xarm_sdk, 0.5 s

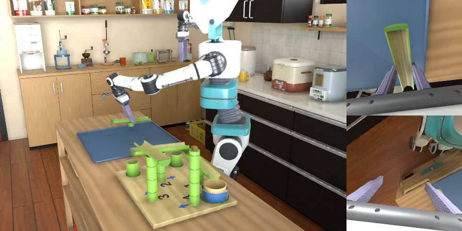R 299 -270 374, 0 0 -100, 0 100 0, 128. L 532 100 66, -26 -22 -94, 64 -77 0, 43. Base. Camera -137 1858 656, 22 -93 -29, -97 -23 -1
right.set_servo_cartesian([299.4, -270.1, 374.0, 180.0, 0.0, -180.0])
right.set_gripper_position(850)
left.set_servo_cartesian([531.9, 100.3, 66.3, -180.0, 19.9, 40.1])
left.set_gripper_position(284)
base.move(0.0, 0.0, 0.0)

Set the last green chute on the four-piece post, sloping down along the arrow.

right.set_servo_cartesian([299.1, -270.0, 374.0, 180.0, 0.0, -180.0])
left.set_servo_cartesian([492.6, 156.4, 134.5, -179.8, 20.0, 57.8])
left.set_gripper_position(231)
